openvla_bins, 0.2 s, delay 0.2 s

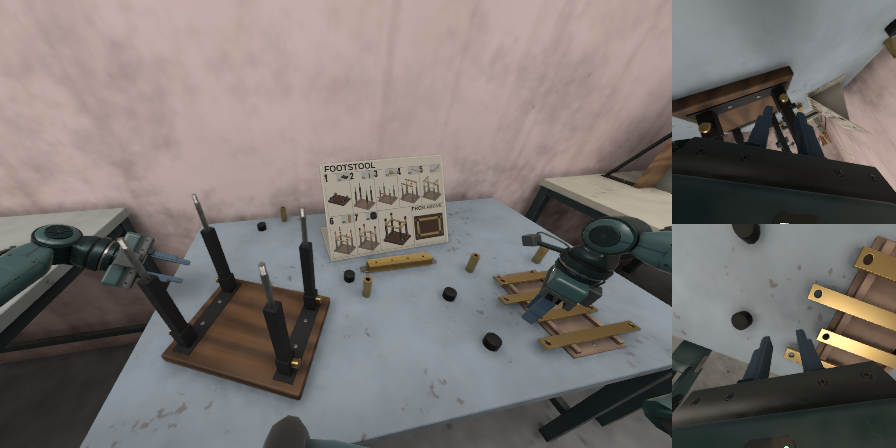R 422 188 487, -17 81 56, 74 -27 62, 34. L -371 112 541, 79 35 51, 19 -92 34, 31. Base. Head -10 34. Camera 501, 0 -83 -56

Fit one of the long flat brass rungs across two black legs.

163 130 126 132 88 87 79 128 128 128 128 128 128 72 128 128 128 128 128
